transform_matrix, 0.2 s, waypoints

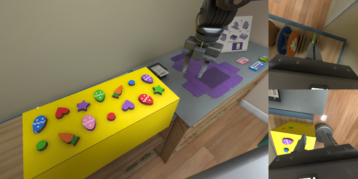R 437 -364 349, 0 0 -100, -81 -59 0, 50. L 492 670 109, -14 38 -91, 94 33 0, 3. Base. Head -18 47. Camera 127 -24 674, 65 -21 -73, -31 -95 0
right matrix: 0.588 -0.809 -0.002 0.437 -0.809 -0.588 -0.003 -0.364 0.001 0.003 -1.000 0.349; gripper: 0.050
left matrix: -0.305 0.943 -0.136 0.492 0.861 0.334 0.384 0.670 0.408 0.000 -0.913 0.109; gripper: 0.003
base: 0.000 0.000 0.000
head: -0.316 0.817

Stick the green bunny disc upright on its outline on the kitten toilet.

right matrix: 0.588 -0.809 -0.002 0.437 -0.809 -0.588 -0.002 -0.364 0.001 0.002 -1.000 0.350
left matrix: -0.290 0.948 -0.130 0.492 0.866 0.318 0.387 0.668 0.408 0.000 -0.913 0.147; gripper: 0.000
